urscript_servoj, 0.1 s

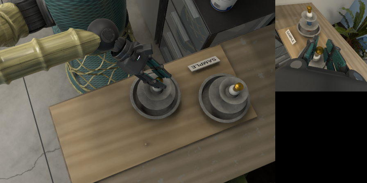R joints 134 30 83 136 76 53 78, 501 148 1054, 56 55 -62, 71 -71 0, 26. Torso joints 428. Camera 707 4 1800, -25 8 -97, 33 94 0
servoj([2.3329, 0.5201, 1.4500, 2.3687, 1.3178, 0.9190, 1.3685])
rq_move(195)
set_torso([0.428])

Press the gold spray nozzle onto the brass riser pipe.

servoj([2.3331, 0.5202, 1.4500, 2.3685, 1.3181, 0.9194, 1.3694])
rq_move(255)
